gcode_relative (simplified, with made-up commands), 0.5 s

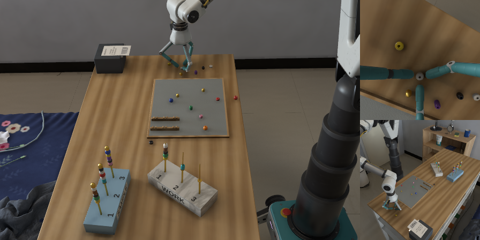R 450 -533 790, 0 0 -100, -99 17 0, 24, tips 0 -19 168, 16 9 167, -16 9 168. Base. Camera 552 836 1729, -4 -75 -66, -100 9 -4

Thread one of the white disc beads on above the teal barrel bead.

G91 G1 X0.4 Y-0.2 Z-7.3 A0.0 B0.0 C0.0 S20.8
M100 (thumb) 0.0 2.7 -0.8
M100 (index) -1.9 -0.9 0.0
M100 (middle) 3.2 -1.4 0.1
